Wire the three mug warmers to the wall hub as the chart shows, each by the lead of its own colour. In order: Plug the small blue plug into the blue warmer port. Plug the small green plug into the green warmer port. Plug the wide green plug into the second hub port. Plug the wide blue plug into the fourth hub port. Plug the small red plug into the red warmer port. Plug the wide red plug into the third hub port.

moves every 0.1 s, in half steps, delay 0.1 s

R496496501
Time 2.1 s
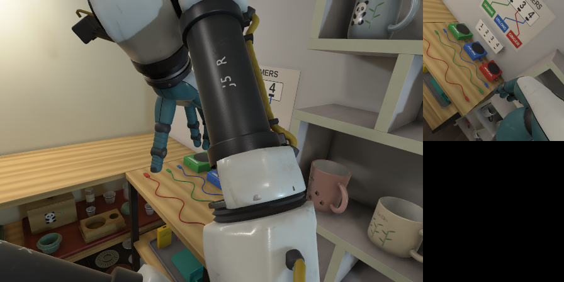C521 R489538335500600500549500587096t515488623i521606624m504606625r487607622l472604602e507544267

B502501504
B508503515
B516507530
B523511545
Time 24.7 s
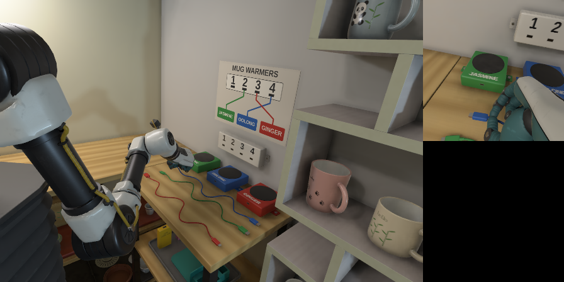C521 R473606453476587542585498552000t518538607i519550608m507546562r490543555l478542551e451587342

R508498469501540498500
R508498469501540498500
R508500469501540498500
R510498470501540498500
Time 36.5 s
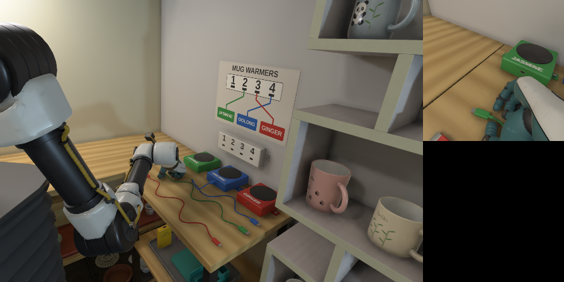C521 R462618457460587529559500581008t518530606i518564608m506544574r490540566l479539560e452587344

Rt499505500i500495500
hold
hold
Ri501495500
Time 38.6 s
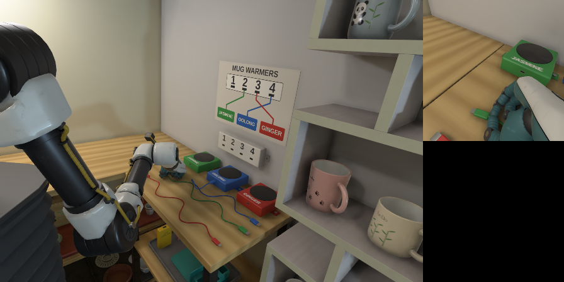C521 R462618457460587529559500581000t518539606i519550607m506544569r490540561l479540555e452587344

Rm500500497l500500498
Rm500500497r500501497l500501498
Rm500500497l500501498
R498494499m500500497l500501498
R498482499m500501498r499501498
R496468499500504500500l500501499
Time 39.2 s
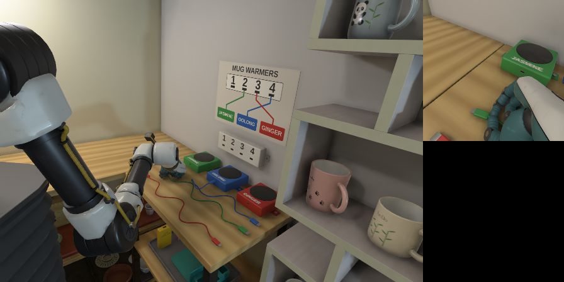C521 R462618457460587529559500581000t518539606i519551608m506544564r490541558l479541552e452587344

R495456496500510500500t501515491i503486490m500501499l500501499
R494460494499518502500t501510494i502490493m500501499r500501499l500501499
R496474494501528503500t501509495i502491494
R497488495501536503500r500502499
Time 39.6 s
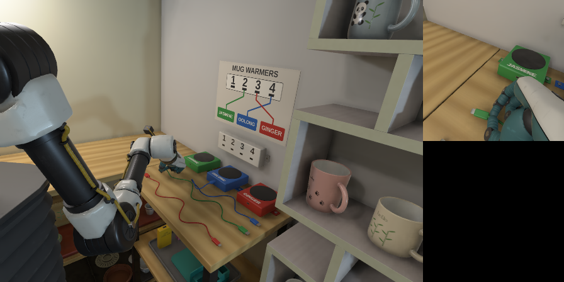C521 R461612457462587531564500577000t518539607i519551608m506545563r490542556l478542551e451587344

R496494494501538503500t501510494r500501500
R496492494501538504500t501512493i503489492
R495492496501538504500t501511494i502490493
R497492497501538503500t501509495i502491494
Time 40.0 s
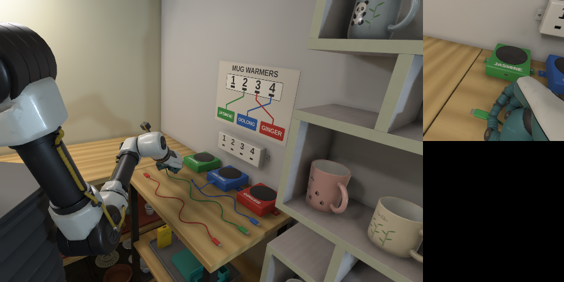C521 R461610456469586541581502558000t518539607i519551608m507546562r490543556l478542551e442589345

R496492494501538503500t501510494
R496492494501540503500
R495492496501540503500t501509495
R495492496501538503500t501510494
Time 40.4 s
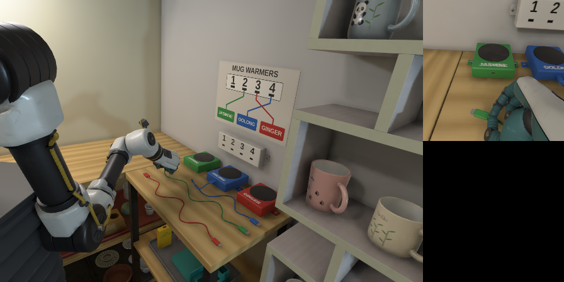C521 R461609456479585549594504534000t518539607i519551608m507546562r490543556l478542551e433589347

R495492496501538503500t501509495
R497492497501538504500
R497492497501538504500
R495492496501538503500
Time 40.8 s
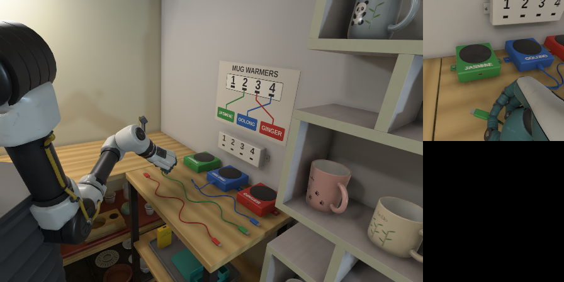C521 R461608456491584553600506507000t518539607i519551608m507546562r490543556l478542551e426588352

R495490496501540503500
R494492498501540504500
R496496499501538504500
R496500499501538503500
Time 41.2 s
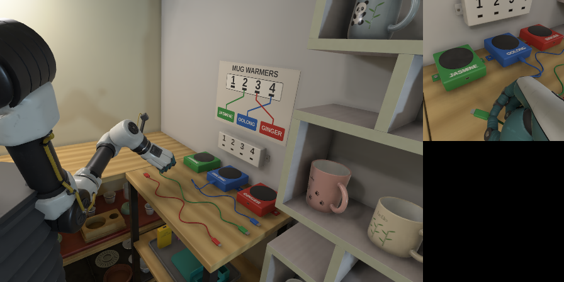C521 R461607455504584555598509480000t518539607i519551608m507546562r490543556l478542551e421586357

R497504497501538503500
R495508496501538503500
R495512496501538504500
R494514498501538504500
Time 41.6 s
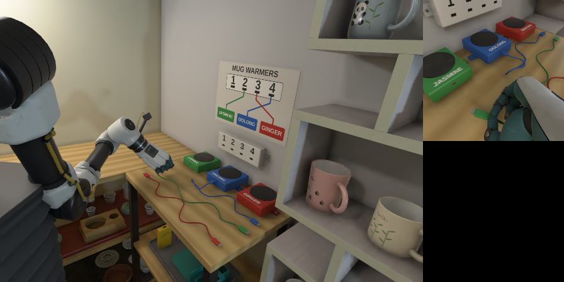C521 R461608455517583553588511455000t518539607i519551608m507546562r490543556l478542551e419583364

R496512499501538504500
R503512503501536504500
R515512513501534504500
R528510524499526502500
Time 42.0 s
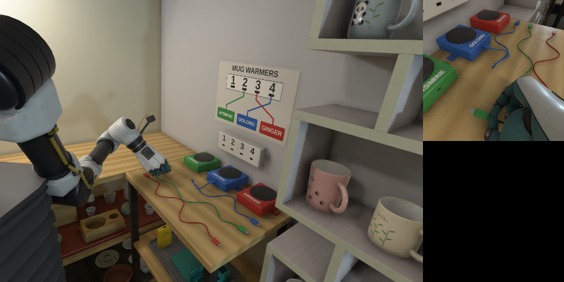C521 R461612455527584548573514433000t518539607i519551608m507546562r490543556l478542551e418579371

R538504531500514500500
R542500533500506500500t501511494i502490493
R544498533t501509495i502491494
R537496529t501510494i502490493
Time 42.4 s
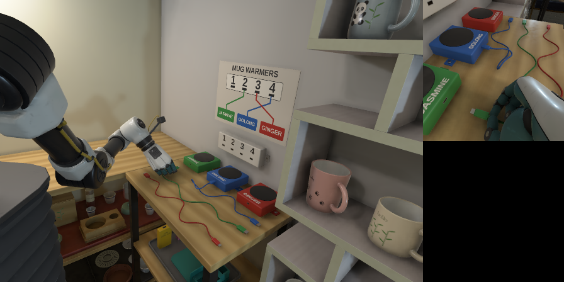C521 R467614460533584544564514425000t518539607i519551608m507546562r490543556l478542551e424572381

R530496525t501509495i502491494
R516496514
R506496506
hold
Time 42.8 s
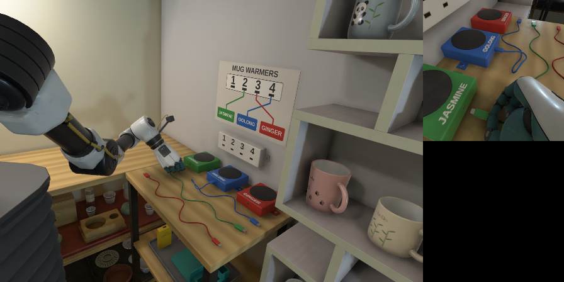C521 R475614466533584544564515424000t518539607i519551608m507546562r490543556l478542551e428567387

hold
hold
R499496497
R501496498
R504494501499500504500
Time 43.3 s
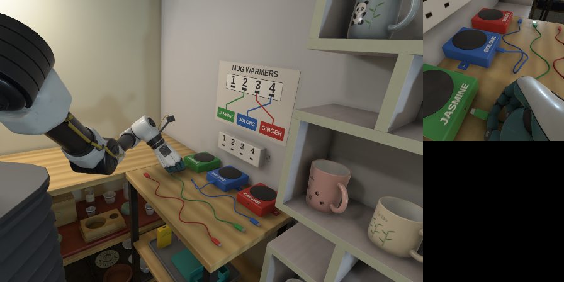C521 R475614466533584544564515424000t518539607i519551608m507546562r490543556l478542551e428567387

R509492505496502505500
R509492505
R507496504
R505496504499500502500
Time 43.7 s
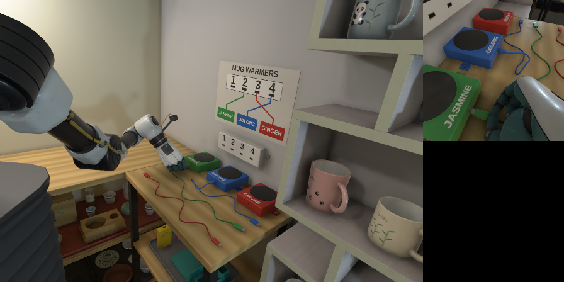C521 R477614467531585542563515424000t518539607i519551608m507546562r490543556l478542551e430565389

R505494504
R506494502t501510494i502490493
R506496502t501512493i502489492
Rt502514492i503487491
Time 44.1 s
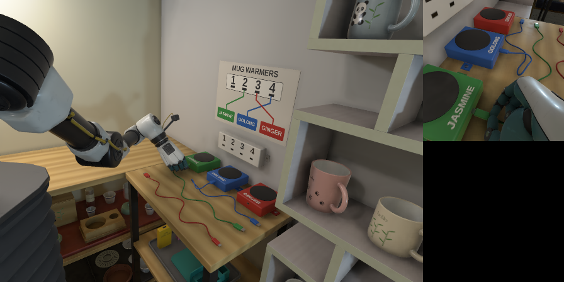C521 R477614468530586541563515423000t518539607i519551608m507546562r490543556l478542551e430564390

Rt502516490i503486489
Rt502517489i503484488
Rt502519488i504483487
hold
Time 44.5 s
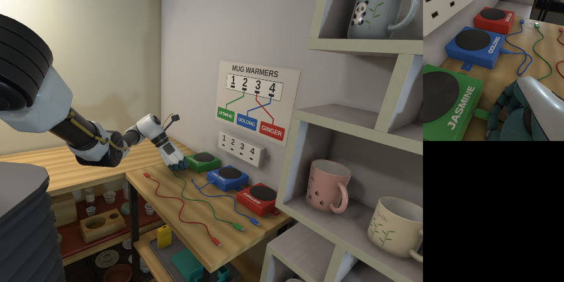C521 R478614468530586541563515423000t518539606i519551608m507546562r490543556l478542551e430563390

hold
R507494504
R510494508
R513492511
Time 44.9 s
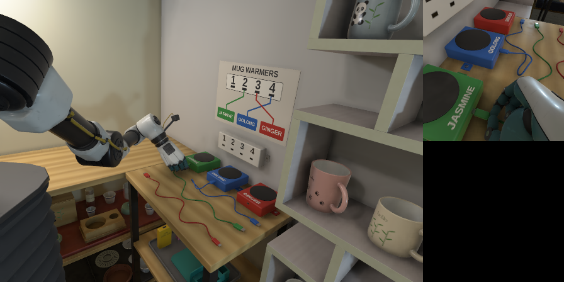C521 R478614468530586541563515423000t518539607i519551608m507546562r490543556l478542551e430563391

R514492509
R514492509
hold
hold
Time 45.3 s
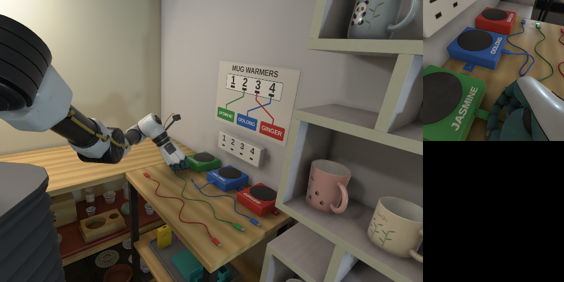C521 R479614469530586541563515423000t518539607i519551608m507546562r490543556l478542551e431562392

hold
R511494506
hold
R513494506
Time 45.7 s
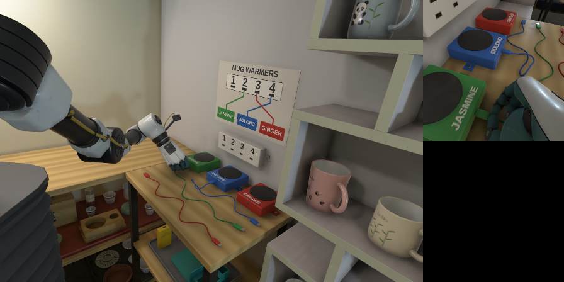C521 R479614469530586541563515423000t518539607i519551608m507546562r490543556l478542551e431561392

hold
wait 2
R514492509
hold
R516492509
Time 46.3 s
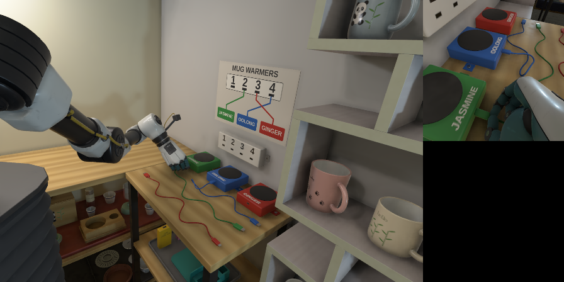C521 R479614469530586541563515423000t518539607i519551608m507546562r490543556l478542551e431561392

hold
hold
R510494508
R507494504t502512492i503489491m500499503r500499502l501499502
R501494503t500500498i500503497m500497505r500498506l501497504
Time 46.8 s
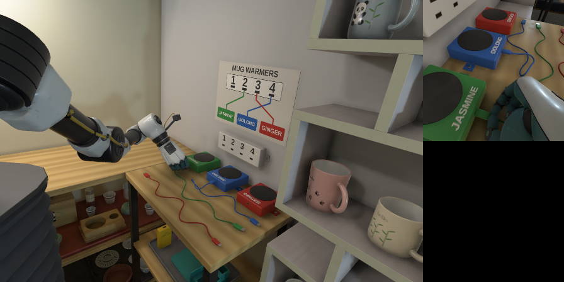C521 R479614469530586541563515423000t518539607i519551608m507546562r490543556l478542551e431561392

R496496499t500491501i499512500m500499507r500499506l501498505
Rt500488502i498514500m500499509r500498508l501498507
R495496496t500487503i498513501r500499505l500499505
R495494496t500492500i499505500m500500505
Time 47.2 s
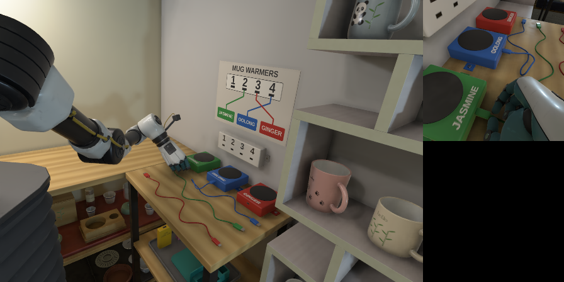C521 R479614470530586542563515423000t517536606i519557607m507543568r490541561l479540555e431562392

Rt500499499r500500501
Rt500502499i500498501r500500501l500500501
hold
Ri500499500
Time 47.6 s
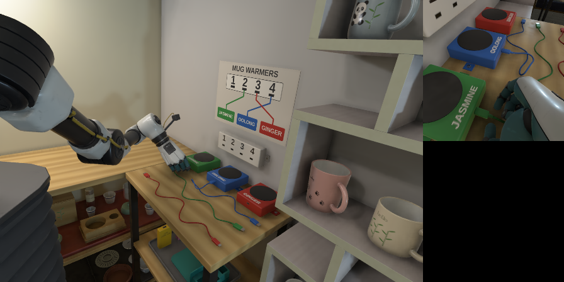C521 R478613469530586542563515423012t517528607i517566608m507543574r490540566l478539559e431562391

R496486494t500498500i500503500
R489470490
R488460479496496499500i500502500
R496460467490490499500
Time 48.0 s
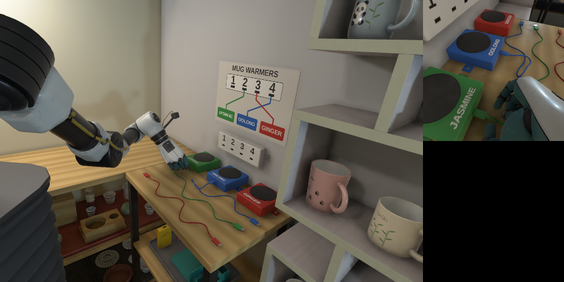C521 R477610468530586542563515424013t517527607i517567608m507543574r490540566l478539560e430564390

R510472457484482499500
R524484453478476497500
R531494451474472496500
R533498452472472497500
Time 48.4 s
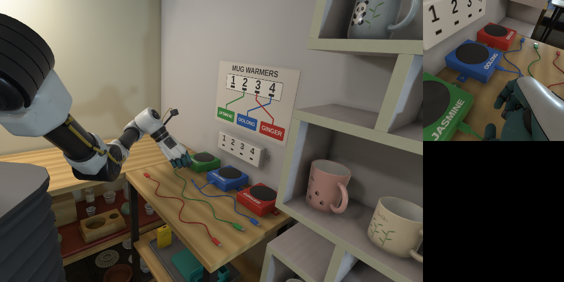C521 R480606460526590534573505432014t517527607i517567608m507543574r490540566l478539560e431570384

R531498451472472497500
R530496453473472498500
R530496453473472498500
R533496452474472496500
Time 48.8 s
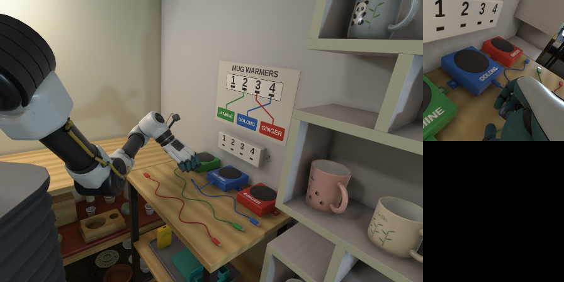C521 R486606450522595521585492448014t517527607i517567608m507543574r490540566l478539560e436576376

R531498451474472496500
R531498451473472498500
R530498453473472498500
R531498451472472497500
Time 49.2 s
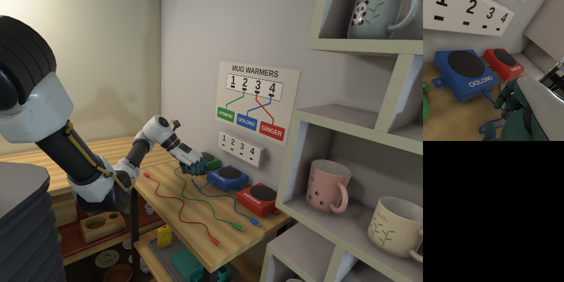C521 R493607439520598507593483468014t517527607i517567608m507543574r490540566l478539560e441580368

R529498451472472497500
R528498452473472498500
R530498453473472498500
R530498453474472496500
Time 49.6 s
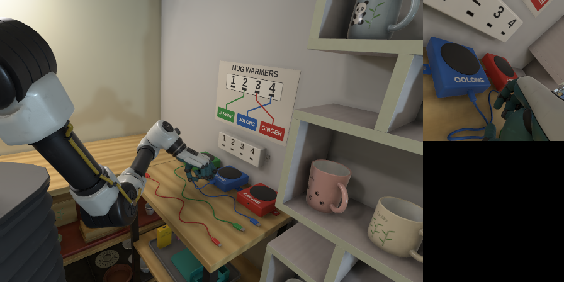C521 R499607429522597492597477492014t517527607i517567608m507543574r490540566l478539560e448583359

R528498452474472496500
R529500451473472498500
R529500451473474498500
R529500451472472497500
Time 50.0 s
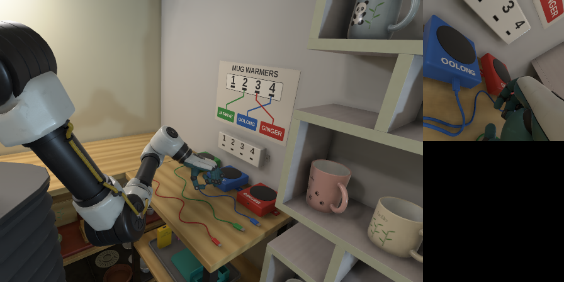C521 R506608419527594479596476516014t517527607i517567608m507543574r490540566l478539560e455585349

R528500452472472497500
R528498452473472498500
R529500451473472498500
R529500451473472498500
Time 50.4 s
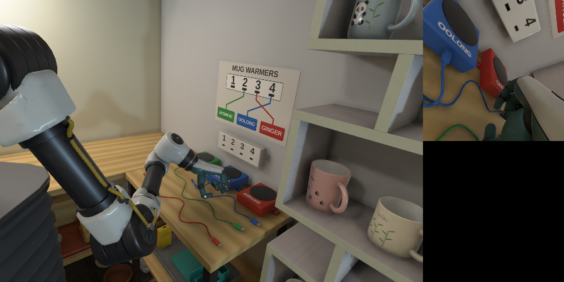C521 R512608409534588467590480538014t517527607i517567608m507543574r490540566l478539560e463584338

R529500451473472498500
R528500452473472498500
R529500451473472498500
R528500452474474496500
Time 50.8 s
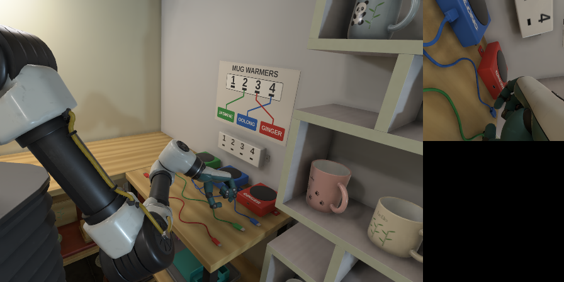C521 R519608399543581459580488559014t517527607i517567608m507543574r490540566l478539560e473579326

R525500456476476496500
R521500463480478498500
R516498471484482499500
R511498480489488501500
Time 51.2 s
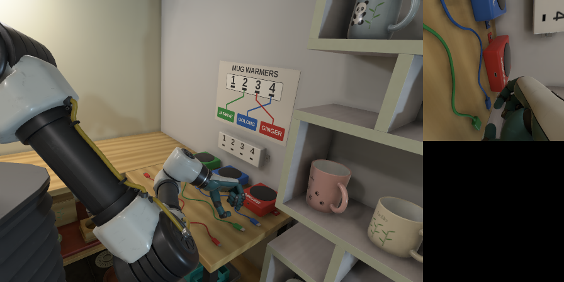C521 R524609390551573455569497573014t517527607i517567608m507543574r490540566l478539560e483570315

R504498489494494500500
hold
R498496499
hold
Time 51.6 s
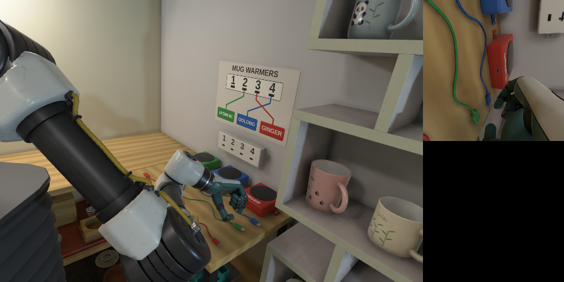C521 R525609388553571454566500576014t517527607i517567608m507543574r490540566l478539560e487566312

hold
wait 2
R499498502
hold
hold
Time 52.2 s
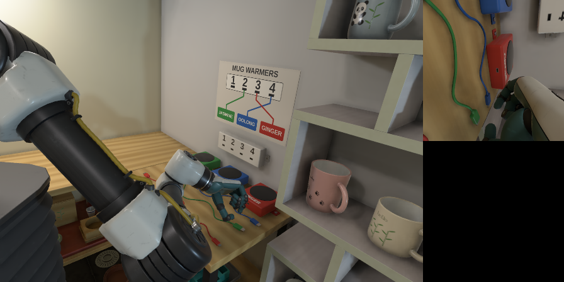C521 R526609388553571454566500575014t517527607i517567608m507543574r490540566l478539560e487565312

hold
R501508498
R502522494
R502532494498500499500
R501532496
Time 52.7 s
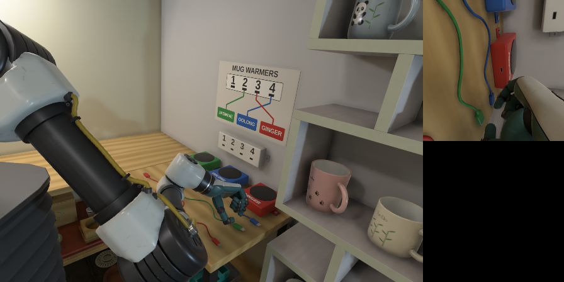C521 R526612387553571454566500575014t517527607i517567608m507543574r490540566l478539560e486567311

R501526498
R499520497
hold
R498502499
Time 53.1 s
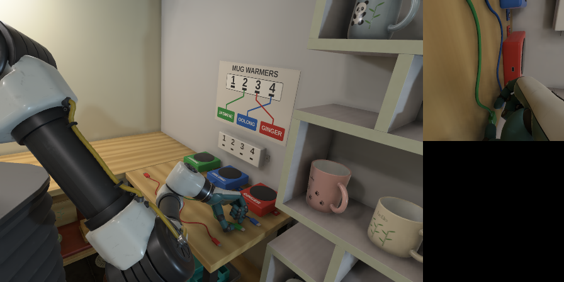C521 R526617387554570453566500575014t517527606i517567608m507543574r490540566l478539560e481570312

hold
hold
R498502499t501505500i501495500
hold
R498504499
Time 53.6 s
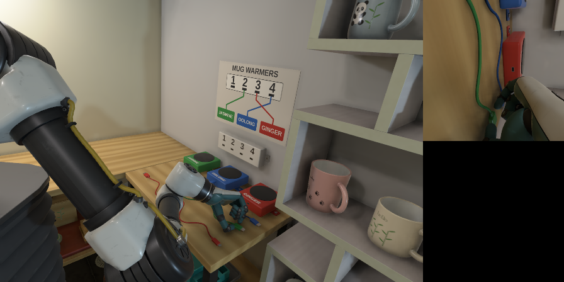C521 R526617387554570454566500576011t517528606i517566608m507543574r490540566l478539560e481571312

Ri500495500
Ri500495500
Rt500497500i501495500
Rt500496500i501495500
Ri501495500
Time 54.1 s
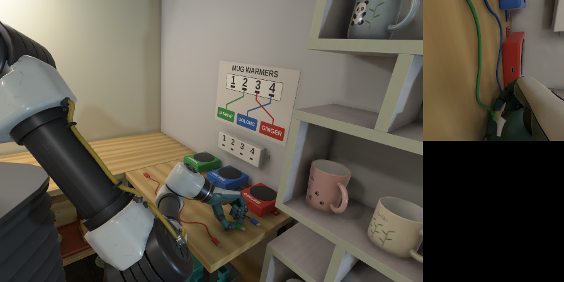C521 R527617387554570454565499576007t517531606i518562608m507543574r490540566l478539560e481571312

Ri501495500
Ri501494500
hold
Ri500494500
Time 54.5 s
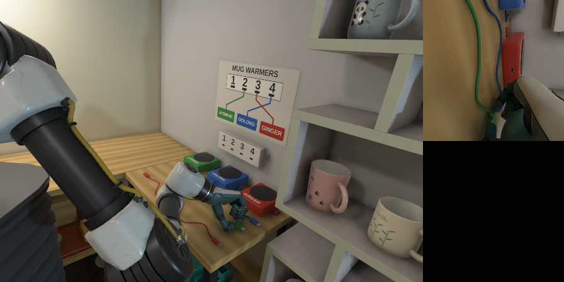C521 R527617387554570454565499576009t517528606i518560608m507543574r490540566l478539560e481571312

Ri500494500
Ri501494500
Ri501494499
Rt500502500i500498499
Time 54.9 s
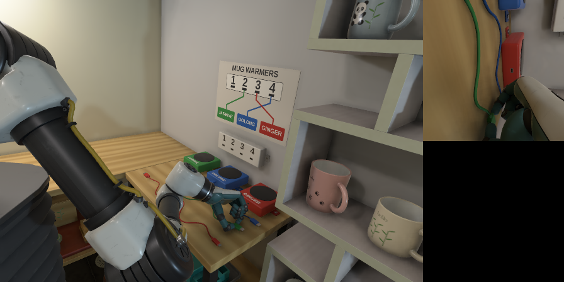C521 R527617387554570454565499576007t517527606i518556609m507543574r490540566l478539560e481571312

Rt501505499i501497498m500500498r500500498l501501498
R497504495t501508497i501494496m500500497r500500497
R497492495t501512495i502488493l501500497
R499478497t502516491i504482488m500500497r500500497l500500497
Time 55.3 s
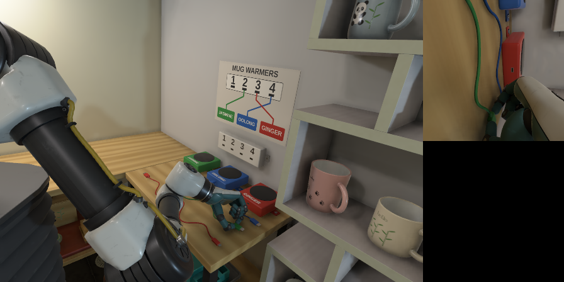C521 R526617387554571454566500576004t517531607i518557608m507544572r490540564l479540558e481571312

R496462507500494500500t501514492i503482488m500500497r500500497
R489452522500486500500t500508495i500486491m500500497r500500497l501500498
R483454539500474500500t500504496i501489494m500500497r500500497l501501498
R482464555500466500500m500500497l501501498
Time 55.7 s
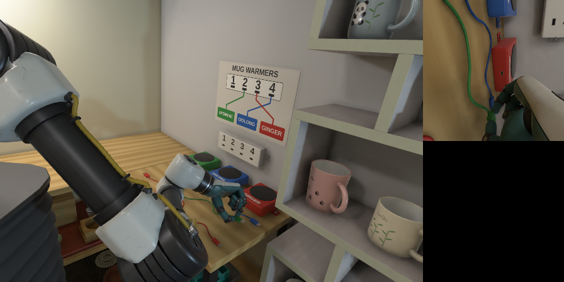C521 R525610389556571457561500580003t518532607i519557609m507544569r490540561l479539555e486566311

R481470563501462498500m500500497r500501497l500500498
R483472564501460498500t500506495i502489493m500500497l500500498
R483472564500460500500t499508495i502487492m500500497r500501498
R483472564500460500500t500509493i503485490m500501498
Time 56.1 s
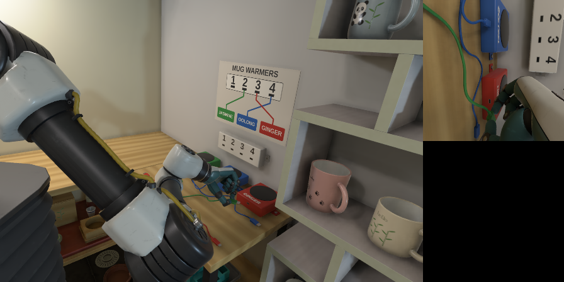C521 R523604403566570474537500593004t518532607i519557609m507544565r491541558l479540553e487565313

R483472566500458500500t500511492i502484489m500501498r499501499l500501499
R483472566500458500500t501513492i502482488
R483472564502460501500t501515490i504481486r499501499
R484472562502460501500r500501499l500501499
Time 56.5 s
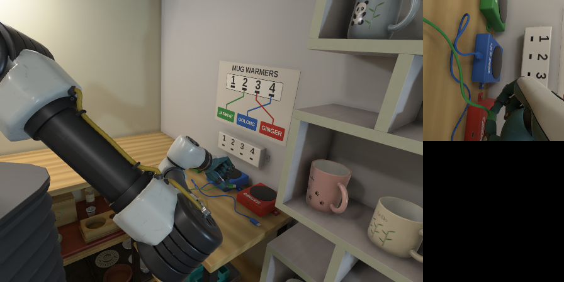C521 R520600415571570491513500599004t518532607i518557609m507545563r490542557l479541552e491563316

R484472562501460498500
R483472564501460498500r500501499
R485472565502460501500
R485470565502458501500
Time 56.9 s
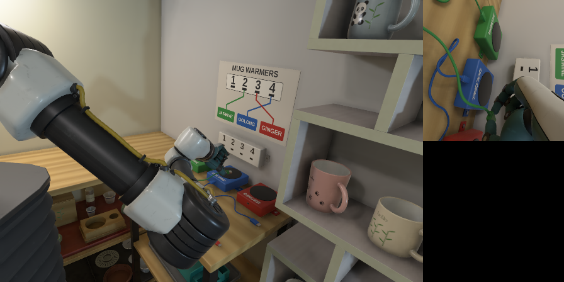C521 R517594430571569513482500598004t518532608i519557609m507545563r490543556l478542551e493560321

R486472563500458500500
R485472565500460500500
R488472563500462500500
R489474559502462501500
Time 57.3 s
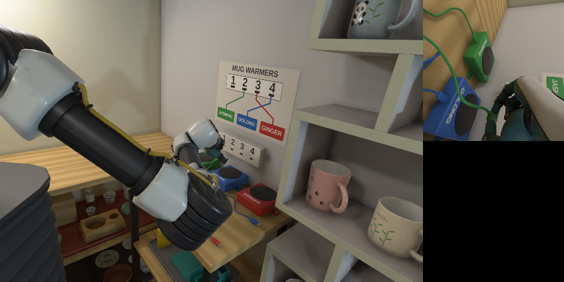C521 R514589444564570532455500589004t518532608i519557609m507545563r490543556l478542551e495559328

R499482554502470501500
R514494547500480500500
R520502536500490500500
R522502524
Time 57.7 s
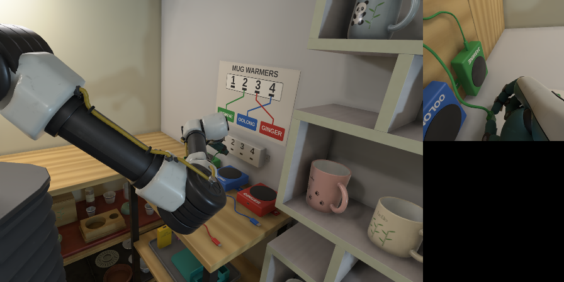C521 R516587456557570544439500579004t518532608i519557609m507545563r490543556l478542551e493560337

R513498511t500514490i504482488
Rt499509493i502486491m500501499
R499496497t499505495i502490494r500501499
hold
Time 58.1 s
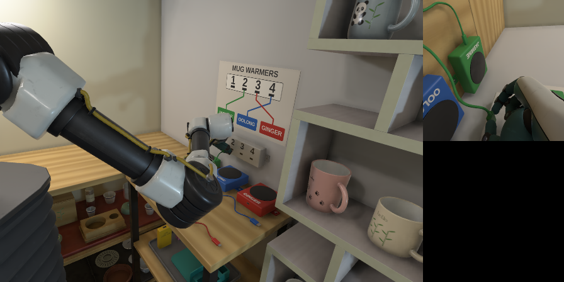C521 R518587458556570544438500579004t518532607i520557609m507545562r490543556l478542551e492561341

Rr500501500
Rt499504496m500500501
hold
R497494497
